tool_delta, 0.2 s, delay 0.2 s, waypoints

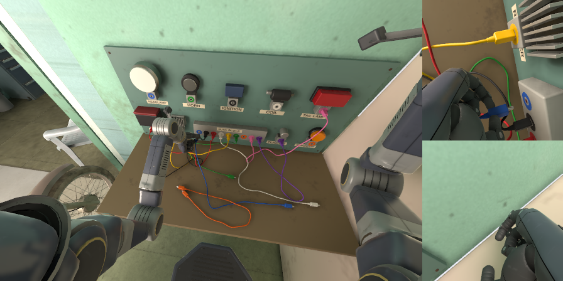R 455 89 371, 66 57 49, 22 -77 60, 25, tips 17 20 106, 16 75 107, 6 44 74, -10 40 66, -21 39 59. L -64 556 475, 77 49 41, 57 -82 -7, 3, tips 18 -33 107, 18 -56 109, 6 -46 62, -10 -44 55, -22 -42 50. Base. Camera 655, 0 76 65, 100 0 0

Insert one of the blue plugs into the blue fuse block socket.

R500500500500500500501t500499500i500501500m500500501r500500499l500500498 L518496516501500498497t502484491i504517489m500500500r500500500l500500500 B500500500
